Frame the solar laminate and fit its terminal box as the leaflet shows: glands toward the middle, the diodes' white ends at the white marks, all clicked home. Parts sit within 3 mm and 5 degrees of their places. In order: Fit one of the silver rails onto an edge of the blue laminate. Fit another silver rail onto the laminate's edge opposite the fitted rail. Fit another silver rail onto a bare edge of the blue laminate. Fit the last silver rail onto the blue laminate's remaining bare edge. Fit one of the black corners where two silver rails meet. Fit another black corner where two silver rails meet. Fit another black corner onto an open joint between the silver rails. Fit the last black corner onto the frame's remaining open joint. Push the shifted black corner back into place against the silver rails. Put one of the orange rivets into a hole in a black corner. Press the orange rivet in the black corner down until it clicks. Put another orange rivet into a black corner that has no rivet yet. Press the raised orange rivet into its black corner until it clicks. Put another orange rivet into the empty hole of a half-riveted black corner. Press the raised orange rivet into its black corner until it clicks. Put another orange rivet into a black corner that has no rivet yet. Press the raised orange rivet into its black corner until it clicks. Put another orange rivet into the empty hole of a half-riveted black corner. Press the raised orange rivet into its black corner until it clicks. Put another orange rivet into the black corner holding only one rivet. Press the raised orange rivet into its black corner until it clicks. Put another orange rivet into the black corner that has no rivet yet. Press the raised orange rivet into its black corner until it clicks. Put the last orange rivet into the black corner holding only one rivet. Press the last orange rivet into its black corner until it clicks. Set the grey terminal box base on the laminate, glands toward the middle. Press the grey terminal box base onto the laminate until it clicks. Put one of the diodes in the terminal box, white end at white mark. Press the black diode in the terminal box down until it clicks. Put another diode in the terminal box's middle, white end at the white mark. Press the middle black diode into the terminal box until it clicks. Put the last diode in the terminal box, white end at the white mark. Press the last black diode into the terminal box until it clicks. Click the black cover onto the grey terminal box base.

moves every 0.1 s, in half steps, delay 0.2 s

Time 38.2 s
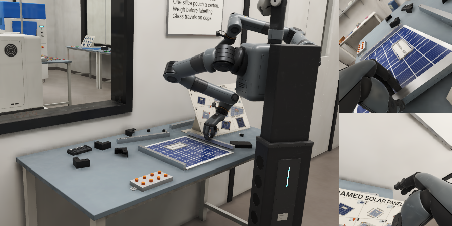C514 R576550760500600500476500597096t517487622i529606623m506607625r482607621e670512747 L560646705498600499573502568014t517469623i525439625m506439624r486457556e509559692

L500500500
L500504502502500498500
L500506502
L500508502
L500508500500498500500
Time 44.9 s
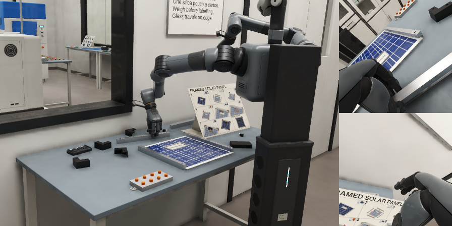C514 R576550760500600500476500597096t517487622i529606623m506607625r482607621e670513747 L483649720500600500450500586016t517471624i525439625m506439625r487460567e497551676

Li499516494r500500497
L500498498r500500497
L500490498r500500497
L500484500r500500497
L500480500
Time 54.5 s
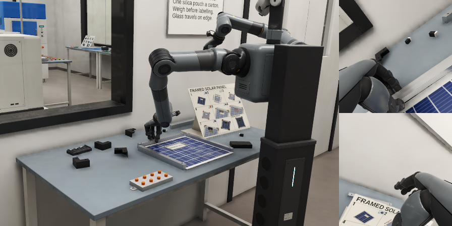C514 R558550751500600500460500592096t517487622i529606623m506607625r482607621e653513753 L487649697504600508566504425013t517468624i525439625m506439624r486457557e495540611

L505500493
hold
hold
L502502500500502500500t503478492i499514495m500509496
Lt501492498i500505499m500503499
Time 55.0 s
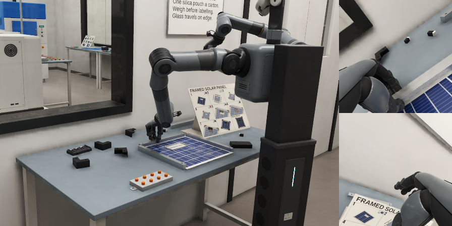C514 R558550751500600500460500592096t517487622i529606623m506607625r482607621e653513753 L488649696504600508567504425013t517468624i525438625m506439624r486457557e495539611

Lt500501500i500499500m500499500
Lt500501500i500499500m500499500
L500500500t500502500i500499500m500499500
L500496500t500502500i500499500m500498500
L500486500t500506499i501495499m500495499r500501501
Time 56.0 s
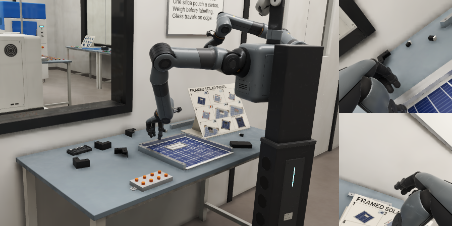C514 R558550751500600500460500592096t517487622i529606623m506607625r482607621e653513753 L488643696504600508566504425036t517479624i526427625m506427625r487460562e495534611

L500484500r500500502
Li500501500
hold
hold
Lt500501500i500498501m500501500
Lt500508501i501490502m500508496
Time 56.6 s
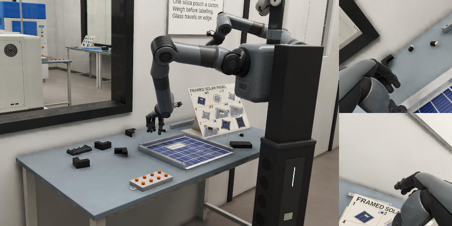C514 R558550751500600500460500592096t517487622i529606623m506607625r482607621e653513753 L488637696504600508566504425036t517480624i526427624m506427624r487460567e496527610

Lt500520501i502479502m500521480
Lt500528499i503474499m500527462
Lt500525497i502479497m500518458
Lm500507474
hold
Lm500500497
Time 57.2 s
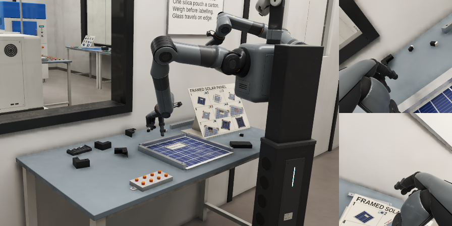C514 R558550751500600500460500592096t517487622i529606623m506607625r482607621e653513753 L488637696504600508566504425064t517507624i529399625m506455586r487460567e496527610

hold
L494496505t500495502i499506501
L485488516t500489502i499511501
L467488531503496494500i499510500
L447494550507490485500t500489500i499507498
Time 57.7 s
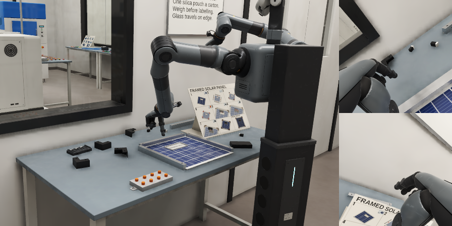C514 R558550751500600500460500592096t517487622i529606623m506607625r482607621e653513753 L487637697504600508566504425066t517510623i528401626m506456575r487460567e496527611

L432500563510486479500t500489500i499507499
L421504570514484475500t500489500i499511500e485540534
L431506573515482472500t500488500i499513500e484538542
L455504575516484474500t500489500i499511500e486538546
L488506580516484476500t500492500i500505500e490546543
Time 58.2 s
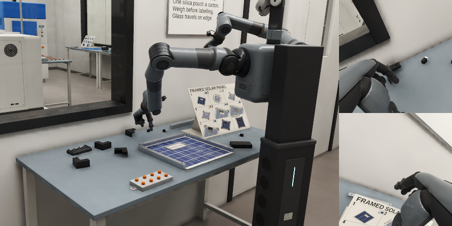C514 R558550751500600500460500592096t517487622i529606623m506607625r482607621e653513753 L471636712520596518574498433039t517492624i527417625m506456575r487460567e493534615

L521504588518480476500t500500499i500503500m500500499e494554541
L552504595518480476500t500491499i499512498m500500497r500499498e500562536
L572504593516484478500t500499500i500501500m500501500r500499500e505570532
L582504592511490487500t500494499i500504499m500501500e508566539
L588504592t500502500i501494501m500500501r500500501
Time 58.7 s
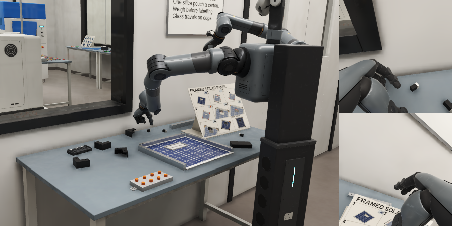C514 R558550751500600500461500592096t517487622i529606623m506607625r482607621e653513753 L476637736537585537582488444021t517481623i526431624m506456573r487459566e491547627

L590502594
L592506593500500500500
L583510586e523548572
L572514575e527544568
L554520555e525536554
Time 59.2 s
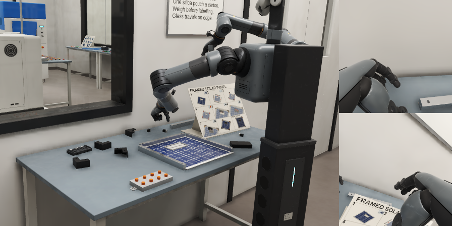C514 R558550751500600500461500592096t517487622i529606623m506607625r482607621e653513753 L499639761540582541583487446024t517481623i526426625m506456575r487459567e495563642

L533526533
L514522515
L504510504
hold
hold
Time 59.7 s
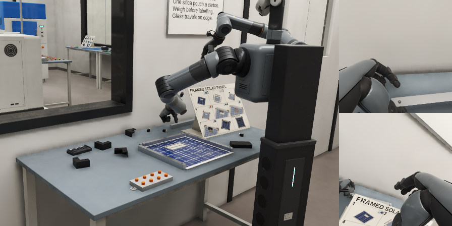C514 R558550751500600500461500592096t517487622i529606623m506607625r482607621e653513753 L509645772539582541583487446024t517482623i526426625m506456575r487459567e500572654

hold
L500506498t500495500i500505500
L502514498
L502524498i500505500
L502528498t500496500i500505500
L502524498i500505500
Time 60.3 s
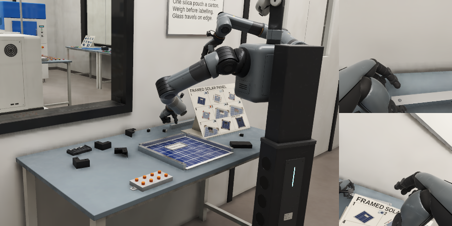C514 R558550751500600500460500592096t517487622i529606623m506607625r482607621e653513753 L510646772539582541583487446019t517478623i526429625m506456575r487459567e501573654

L500514500t500497500i500506500
Lt500497500i500506500
Lt500497500i500506500
Lt500497501i500506500
Lt500497500i500506499
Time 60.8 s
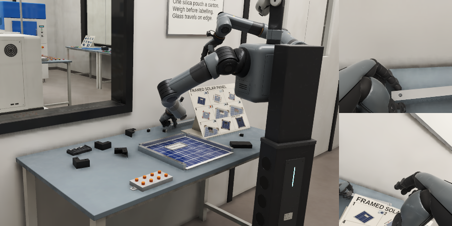C514 R558550751500600500460500592096t517487622i529606623m506607625r482607621e653513753 L510651772539582541583487446011t517474623i525437625m506456575r487459567e503576655

Lt500498500i500503499
Lt500493498i499507497m500500499r500500498
Lt501488496i499511495m500500497r500500497
Lt501487496i499513495
Lt502487496m500500497r500500497
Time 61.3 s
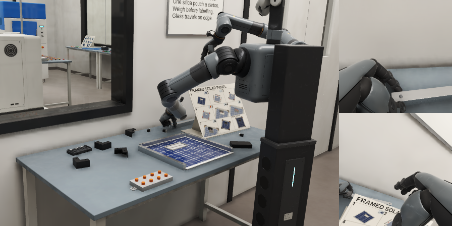C514 R558550751500600500460500592096t517487622i529606623m506607625r482607621e653513753 L510651772539582541583487446007t517472624i525441625m506456574r487459566e503576655

Lt502487497m500500497r500500497
Lm500500497r500500497
Li499513495m500500497r500500497
L498500498
L485500495500502500500m500500497r500499497
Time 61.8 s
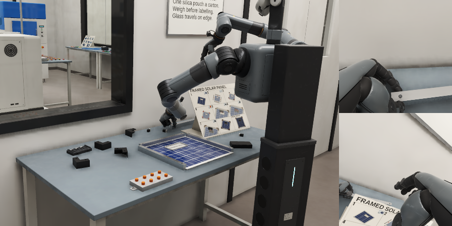C514 R558550751500600500460500592096t517487622i529606623m506607625r482607621e653513753 L510651772539582541583487446006t516471623i525442625m506456569r487459561e503576655

L471500491500506500500
L465500487500508500500m500500497r500499498
L463500488500508500500
L465500489500508500500
L465498487500508500500m500499499r500499499
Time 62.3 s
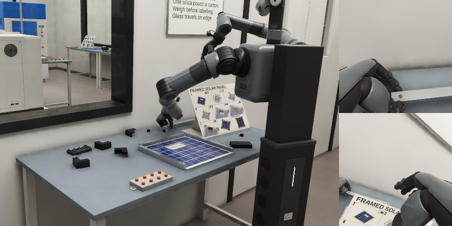C514 R558550751500600500460500592096t517487622i529606623m506607625r482607621e653513753 L504651770541582539581487443006t516471623i525442625m506456565r487458557e501574653

L467498487500508500500e486474501
L465500489500508500500e486470505
L465500489500508500500
L467500489500508500500
L479500494
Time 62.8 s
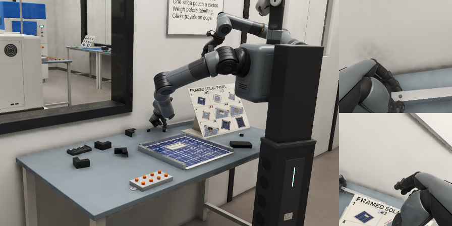C514 R558550751500600500460500592096t517487622i529606623m506607625r482607621e653513753 L495651767544582536576487437006t516471623i525442625m506455563r486457556e498568654

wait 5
L502500500
Lt504487497
hold
hold
Lt501494498i499507498
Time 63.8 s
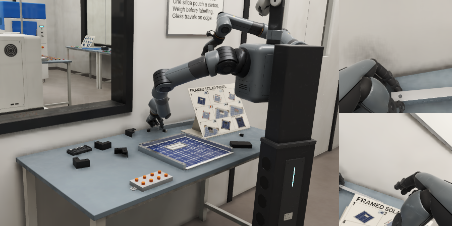C514 R558550751500600500460500592096t517487622i529606623m506607625r482607621e653513753 L491651765545582535575487435006t516471623i525442625m506455563r486457556e497565654

Lt499500500i500501500
Lt499501500i500499500
Lt500501500i500499500
Lt500502500i500498500
Lt500503500i500497500
Lt500508500i501490500m500501504r500501504
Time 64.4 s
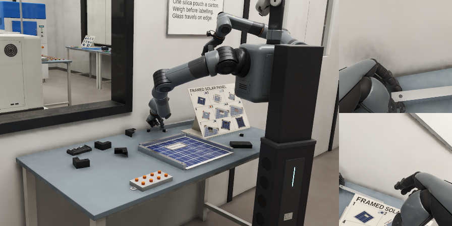C514 R558550751500600500460500592096t517487622i529606623m506607625r482607621e653513753 L491651765545582535575487435009t516473624i525440625m506455563r486457556e497565654

Lt500510500i501487500m500500506r500503506
Lt501506500m500500506r500503507
Lm500500506r500501505
Lm500500505r500500504
Lm500501504
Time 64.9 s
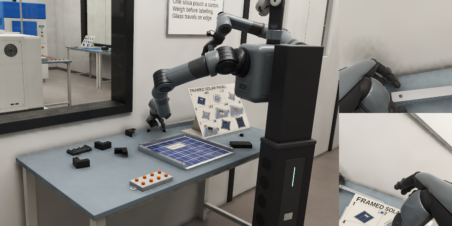C514 R558550751500600500460500592096t517487622i529606623m506607625r482607621e653513753 L491651765545582535575487435025t517482624i526426625m506456570r487460563e497565654

Lr500500502
Lm500500501
L500498500
L500496500
L502488498
L502478496
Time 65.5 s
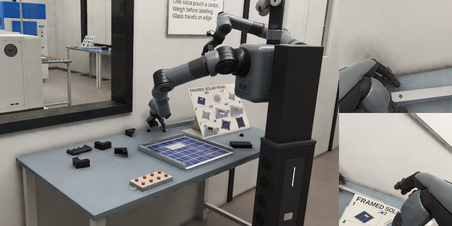C514 R558550751500600500460500592096t517487622i529606623m506607625r482607621e653513753 L491651765545582535575487435025t517482624i526426625m506456575r487460566e497565654

L505472489
L508470481
L513472467
L518470456
L521470448
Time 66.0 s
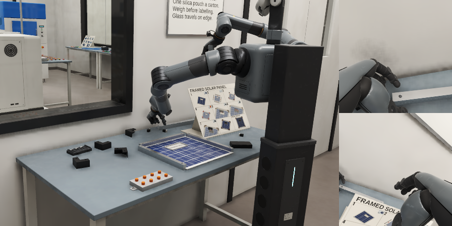C514 R558550751500600500460500592096t517487622i529606623m506607625r482607621e653513753 L493644762545582535575487435025t517482624i526426625m506456575r487460566e495561650

L521470446
L519478450
L516490462
L510498477
L503500492
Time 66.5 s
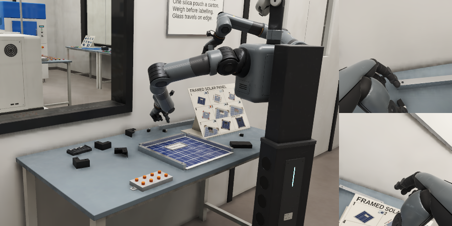C514 R558550751500600500460500592096t517487622i529606623m506607625r482607621e653513753 L498638749545582535575487435025t517482624i526426625m506456575r487460566e492556636

L502502498
hold
hold
Lt500501500i500498500m500500501
Lt500507501i501491501m500499511
Lt500518501i502480501m500486533
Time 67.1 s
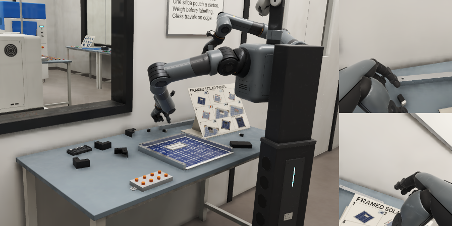C514 R558550751500600500460500592096t517487622i529606623m506607625r482607621e653513753 L498638747545582535575487435025t517482624i526425625m506456575r487460566e492555633

Lt500525499i503474499m500456546
Lt500523497m500443535
Li501489497m500459514
Lm500475501
hold
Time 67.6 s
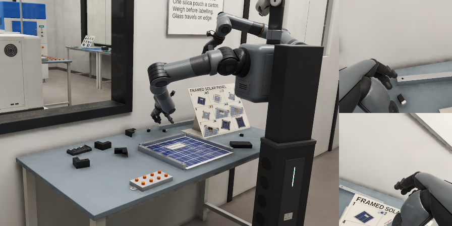C514 R558550751500600500460500592096t517487622i529606623m506607625r482607621e653513753 L498638747545582535575487435090t517509623i529397625m506409625r487460567e492555633

hold
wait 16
R500502498498500500500
R495506492494500503500
R491510487491500507500
R486514481487500509500e500506502
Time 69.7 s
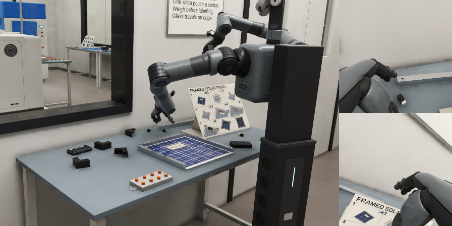C514 R558550751500600500460500592096t517487622i529606623m506607625r482607621e653513753 L498638747545582535575487435096t517513622i529397624m506393625r487460567e492555633

R481518476481500510500e500506502
R479520470475500513500e502512504
R476524462470502517500e505520506
R472524457466504519500e503522506
R469520451460506520500e503524506
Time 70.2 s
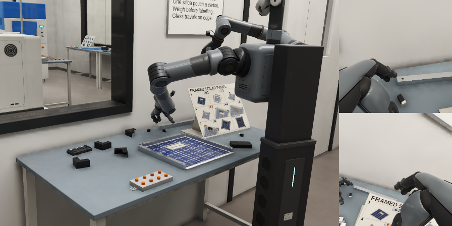C514 R553554745492599485460511591096t517487622i529606623m506607625r482607621e653515754 L498638747545582535575487435096t517513622i529397624m506393625r487460567e492555633

R464516445454508523500e501530506
R462512441448510525500e503532506
R462504441440514526500e507530505
R460494444434520525500e507534505
R457484452428526525500e500544504
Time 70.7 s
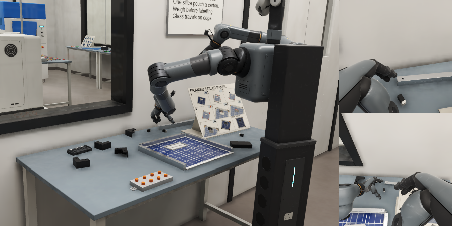C514 R543559730471582450461537584096t517487622i529606623m506607625r482607621e653522755 L498638747545582535575487435096t517513622i529396624m506393625r487460566e492555633

R456476460422530524500e504544504
R455468472416534522500e509544505
R455460488410540521500e504548502
R457456508405546517500e506548499
R460454524399552512500e508540499
